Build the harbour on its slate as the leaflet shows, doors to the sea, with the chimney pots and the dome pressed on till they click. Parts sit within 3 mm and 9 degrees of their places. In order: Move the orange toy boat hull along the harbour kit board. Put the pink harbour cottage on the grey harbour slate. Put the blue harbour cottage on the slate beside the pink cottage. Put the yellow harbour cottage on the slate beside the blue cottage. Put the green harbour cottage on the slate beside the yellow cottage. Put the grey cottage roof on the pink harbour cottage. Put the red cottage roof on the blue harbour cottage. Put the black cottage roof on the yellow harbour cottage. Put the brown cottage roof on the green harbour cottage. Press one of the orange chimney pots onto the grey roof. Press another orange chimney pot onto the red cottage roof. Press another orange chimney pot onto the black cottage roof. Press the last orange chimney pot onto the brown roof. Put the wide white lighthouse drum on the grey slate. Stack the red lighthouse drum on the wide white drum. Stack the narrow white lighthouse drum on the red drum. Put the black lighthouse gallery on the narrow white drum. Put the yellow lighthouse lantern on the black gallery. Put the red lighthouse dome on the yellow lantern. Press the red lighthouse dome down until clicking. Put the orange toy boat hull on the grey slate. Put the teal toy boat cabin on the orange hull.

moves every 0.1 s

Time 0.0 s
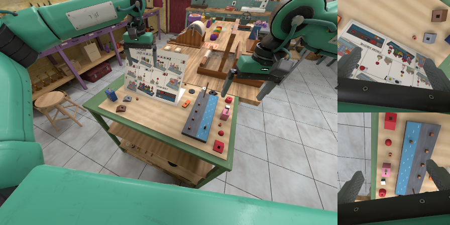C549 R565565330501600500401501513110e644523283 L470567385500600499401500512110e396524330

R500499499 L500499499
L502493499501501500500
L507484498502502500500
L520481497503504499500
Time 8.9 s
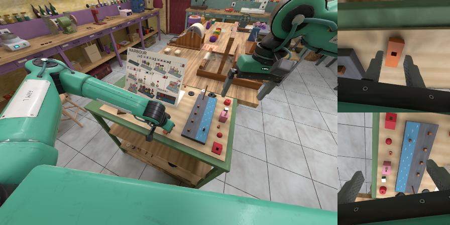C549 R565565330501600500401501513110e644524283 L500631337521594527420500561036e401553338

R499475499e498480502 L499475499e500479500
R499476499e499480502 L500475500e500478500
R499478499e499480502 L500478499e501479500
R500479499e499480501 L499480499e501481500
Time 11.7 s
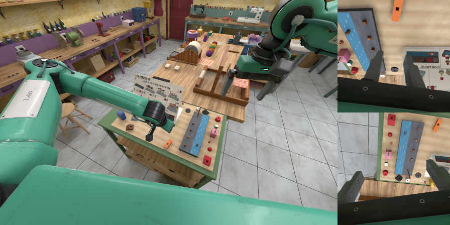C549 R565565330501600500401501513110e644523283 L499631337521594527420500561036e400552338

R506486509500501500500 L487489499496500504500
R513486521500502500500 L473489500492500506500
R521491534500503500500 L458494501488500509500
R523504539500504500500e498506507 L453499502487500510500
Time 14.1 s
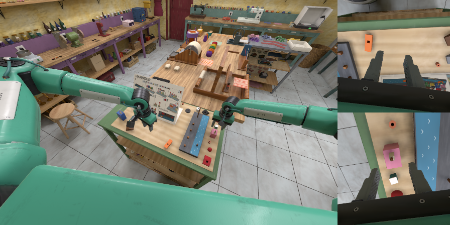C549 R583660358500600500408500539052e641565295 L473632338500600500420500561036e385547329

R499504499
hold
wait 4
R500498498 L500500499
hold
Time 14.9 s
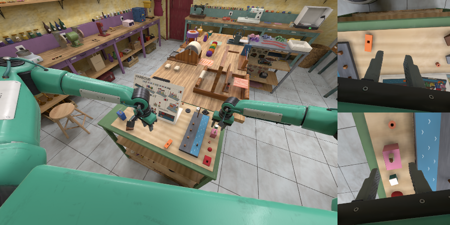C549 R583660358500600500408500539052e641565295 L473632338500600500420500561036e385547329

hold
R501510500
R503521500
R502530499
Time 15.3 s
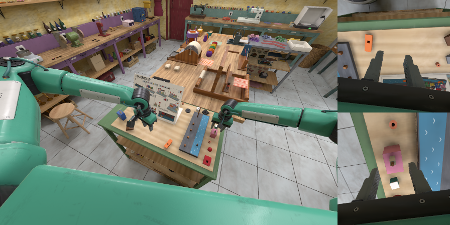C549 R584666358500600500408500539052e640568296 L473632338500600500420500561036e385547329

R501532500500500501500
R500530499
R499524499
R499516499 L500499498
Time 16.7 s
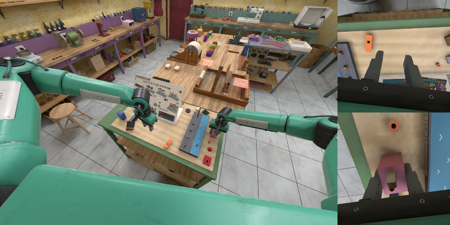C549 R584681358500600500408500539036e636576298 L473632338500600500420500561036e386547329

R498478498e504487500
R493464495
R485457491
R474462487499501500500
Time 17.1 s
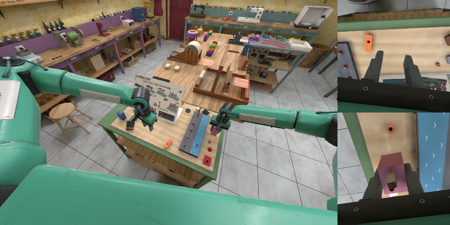C549 R580667356500600501408499539036e639569296 L473632338500600500420500561036e385547329

R464471483
R457481481
R455490480
R454496479
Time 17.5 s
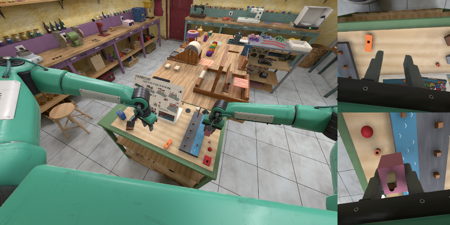C549 R563658349500600500408500540036e635566301 L473632338500600500420500561036e385547329

R454498479e477502521
R453499478e474503522
R454500478
R457502480500501500500
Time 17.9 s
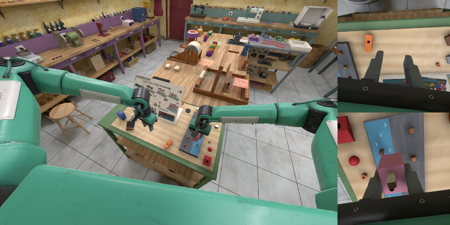C549 R543659340500600500408500540036e624569310 L473632338500600500420500561036e386547329

R463505483
R473510487
R484514491
R493512496
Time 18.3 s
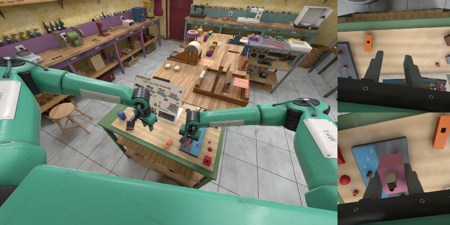C549 R530663334500600500409500541036e616574315 L474632338500600500420500561036e386547329

R499509498
R500507499
R500504499500500500500
R500501499
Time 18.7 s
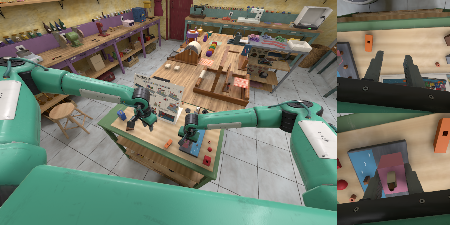C549 R530666334500600500409500541036e614576315 L473632338500600500420500561036e386547329

hold
hold
R500505501
R500511502
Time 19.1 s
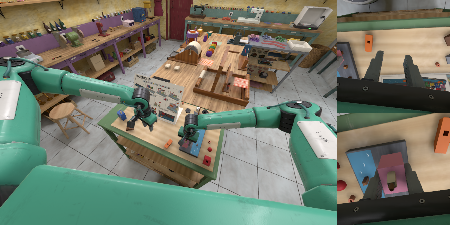C549 R529668335500600500409500541036e614576315 L473632338500600500420500561036e386547329

R500511501500501499500
R500508500
R500505499
R501504499
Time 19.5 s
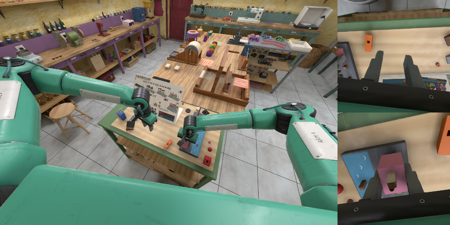C549 R529672335501600500409501542036e613579315 L474632338500600500420500561036e386547329

R501503499
hold
hold
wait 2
R500503499
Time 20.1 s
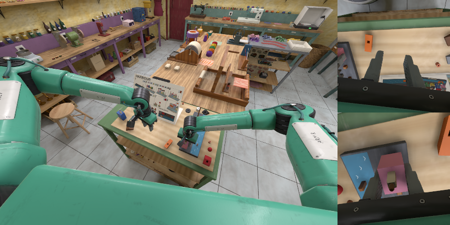C549 R529673335500600500409501542036e612579315 L474632338500600500420500561036e386547329

R500507499
R501506499
R501503499500500501510
hold
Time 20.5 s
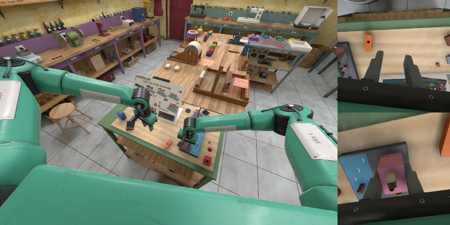C549 R530675335500600500409500542037e612581315 L474632338500600500420500561036e386547329

hold
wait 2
R500499499
hold
hold
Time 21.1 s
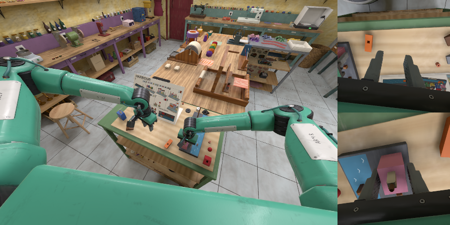C549 R530675335500600500409500542046e612581315 L473632338500600500420500561036e386547329

R500489499 L498490501500496500500
R500476499 L494482504500492500500
R500463498 L484482512500488500500
R500455497 L474486521501484500500
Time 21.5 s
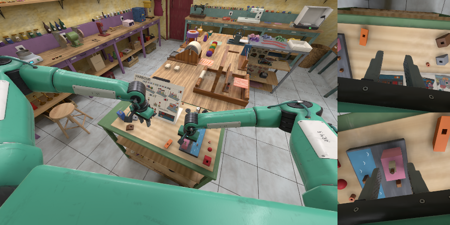C549 R529663335500600500409500542046e614576315 L468626342500600500413500549036e382545326

R498451496 L469492526500481500500
R497450494500499499500e503470503 L468496528500481500500e481498484
R494451490e500472504 L468498528500482500500
R491453484e497475504 L468499527500482500504
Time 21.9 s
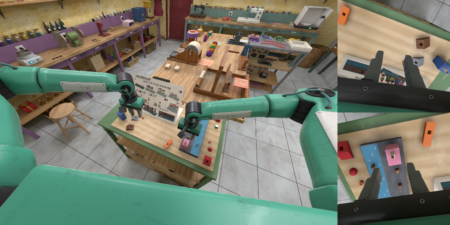C549 R527642332500600500409500541046e616564316 L454625355500600500403501522036e373544318

R487459476e494479505 L468499527501481501500
R482465471 L468498527501481501507
R478474465 L468498527500482500500
R475483460 L468499527500482500509
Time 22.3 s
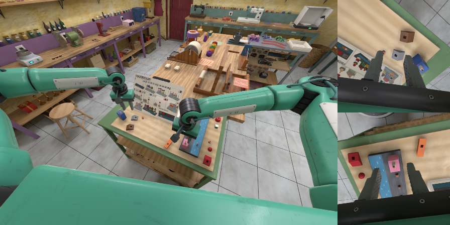C549 R519628319500600500409500541046e611556319 L440624367500600500400500494045e368545313

R474492458 L468500528501482500500
R473497457 L469501527501482500503e498501498
R474500457 L469503527500481500500
R475501457500500499500 L469505527500481500503
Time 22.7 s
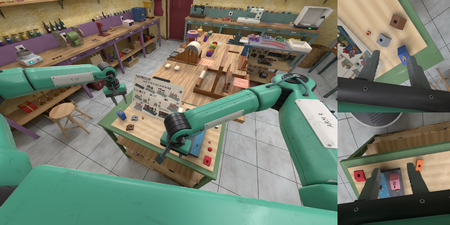C549 R507627300500600501409500541046e597557325 L425626379500600500406500466051e366546311

R476505461 L470510526501482501500
R479510467 L471514525501482501500
R488513479 L474520522501482500500
R496513490 L477525521501482500500
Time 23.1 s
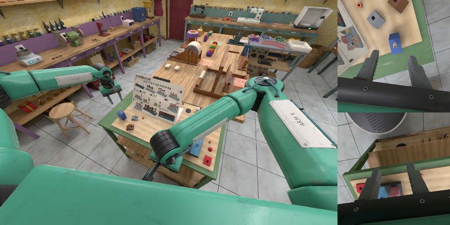C549 R499632289501600501409500541046e582562329 L413634390500600500419500442051e367550312

R500508496 L482531517500481500500e511511512
L486535513500481500500
R501499499 L490536508501483501500
L495533504501485501500
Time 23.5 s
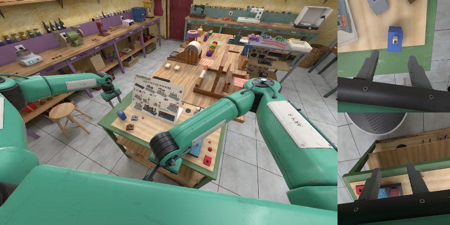C549 R499633288501600501409500541046e580563329 L406649395499600500437499422051e371555317

L498526501501489500500
L500517499501494500500
L501507498
hold
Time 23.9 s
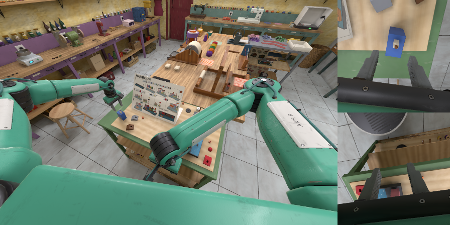C549 R499633288501600501409500541046e581563329 L406656396499600500444500417051e373559318

L501499499
hold
hold
hold
L502497499
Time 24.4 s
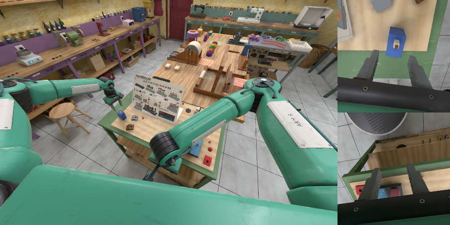C549 R499633288501600500409500541046e581563329 L406656396499600500444500417051e373559318

R502500499
hold
L501498498
hold
hold
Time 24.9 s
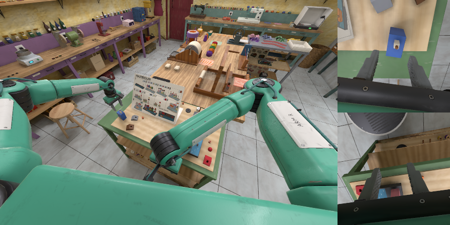C549 R499633288501600500409500541046e581563329 L406656396499600500444500417051e373559318

L500508497500500499500
L499517496
L499525497
L500528498500500500500
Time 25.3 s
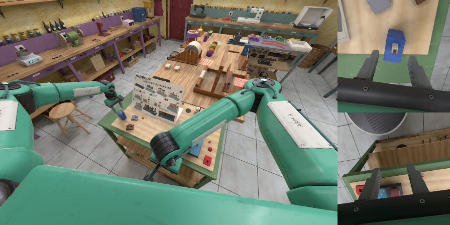C549 R499633288501600501409500541046e581563329 L406663395500600500444500417051e374563319

L501528498
L502526499500500500500e512514508
L501522499e512512508
L501518499
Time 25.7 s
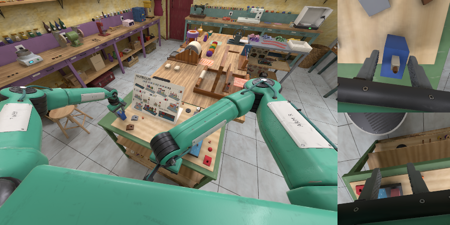C549 R499633288501600501409500541046e581564329 L406675395500600500444500417051e377569321

L500512498
L500507498500500500460
L501502499500500500460
L501500499500500500460
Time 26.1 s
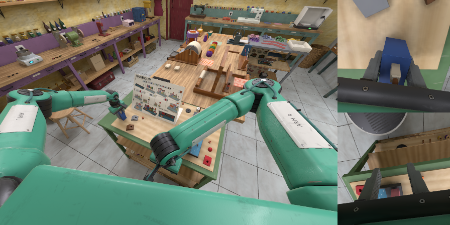C549 R499633288501600501409500541046e581564329 L406680395501600500444500417035e379571322

L501499499500500500490
L501499499500500500490
L501499499501500500490
hold
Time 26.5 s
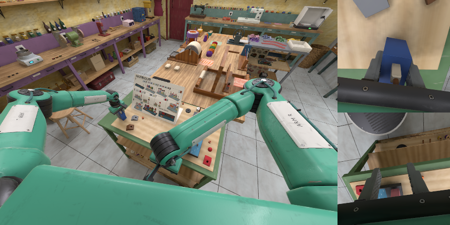C549 R499633288501600501409500541046e581564329 L406680395501600500444500417036e379571322

hold
hold
L501488499500498501500
L503474498500495500500
R501499498 L511460495500489500500
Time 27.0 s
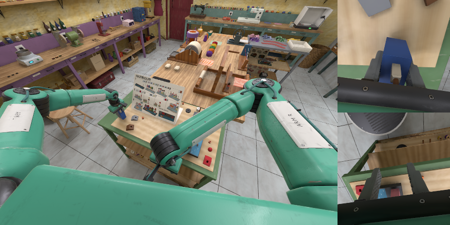C549 R499633288501600500409500541046e581564329 L406675395500600500447500415036e377568321

L520455491500485500500
L532461487500483500500
L542473483500482500500e504484505
L549484481499482500500e510489509
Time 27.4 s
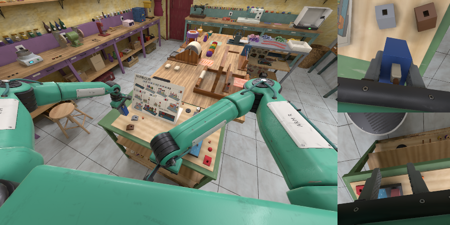C549 R499633288501600501409500541046e581564329 L419659390500600501470501405036e375559320

L551491481499482500500e515495513
L551497480500482500500e517498514
L552499480500482500500e521500516
L552498480500482499500e523500517
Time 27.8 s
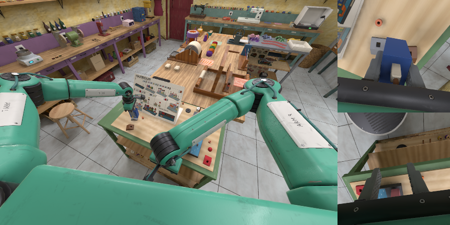C549 R499633288501600500409500541046e581563329 L438657383500600500493500400036e381557326

L552499480500482500500
L551499480500482500500
L551498481500482500500
L552499480500482500500
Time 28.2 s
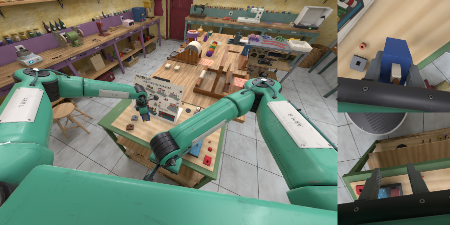C549 R499633288501600501409500541046e581563329 L463657374500600500524500403036e392558333

L551499480500482500500
L551499480501482499500
L552499480501482499500e539505515
L552499480500482500500e541505514
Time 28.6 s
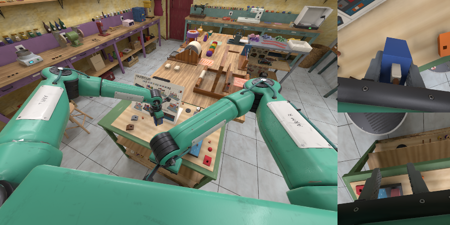C549 R499633288501600500409500541046e580564329 L486657366500600500549500413036e407560340

L552499480500483500500e542507512
L551499480500482500500e542507510
L551498480500482500500e543507508
L552499479500482499500e545508506
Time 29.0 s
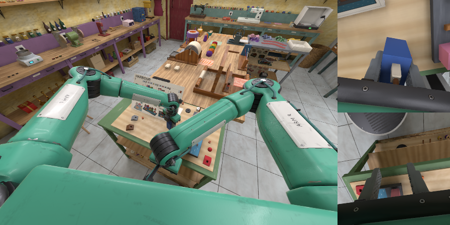C549 R499633288501600500409500541046e580564329 L508657358499600500570500429036e425563344

L551500480501482499500
L549501481501483500500
L545504483500484500500
L534509486500487500500
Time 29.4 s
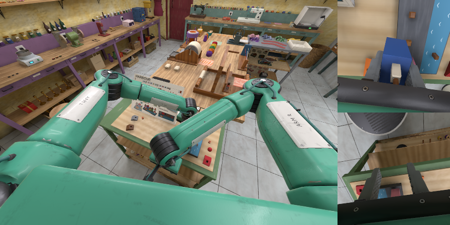C549 R499633288500600501409500541046e580564329 L529659351499600500586501450036e444567345

L522513491500490500500
L510513495500494499500
L503511497500497499500
L499507499
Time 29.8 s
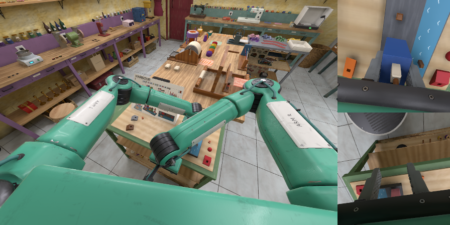C549 R499633288500600501409500541046e580564329 L535664348500600500591500459036e450572344

L499505499
hold
hold
hold
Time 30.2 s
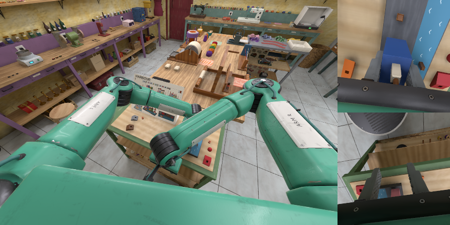C549 R499633288500600501409500541046e580564329 L535666348500600500591500459036e451573344

hold
hold
L499499499
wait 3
L499505497501500500500
L499510496
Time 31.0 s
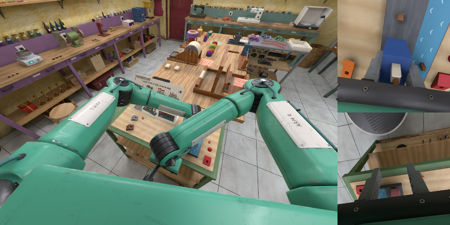C549 R499633288500600501409500541046e580564329 L535668348500600501591501459036e450573344

L499510496
L500507499
L500505499
L500504499
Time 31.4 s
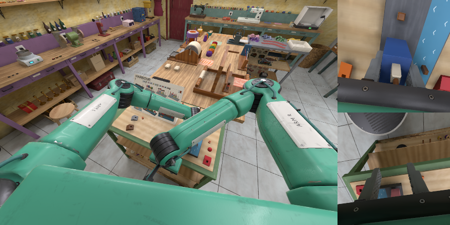C549 R499633288500600501409500541046e580564329 L535671348500600501591500459036e451575343

hold
hold
hold
L500503499
L500507499
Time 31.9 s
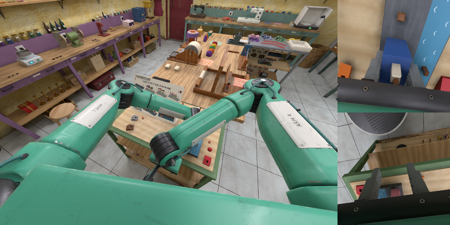C549 R499633288500600501409500541046e580564329 L535672348500600501591501459036e451576343

L499506499
L499503499500500500510
hold
hold
